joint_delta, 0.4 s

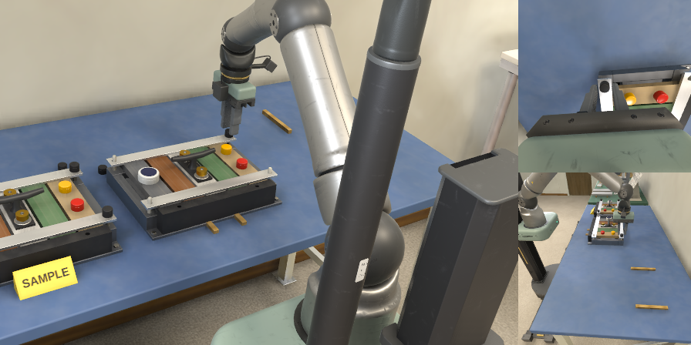R joints 10 45 -7 75 6 59 72, 648 -152 868, 0 0 -100, -100 0 0, 27. Torso joints 451. Base. Camera -492 622 1592, 68 -52 -52, -55 -83 11

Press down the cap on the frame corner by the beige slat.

R500497499498500505500473 B500500500
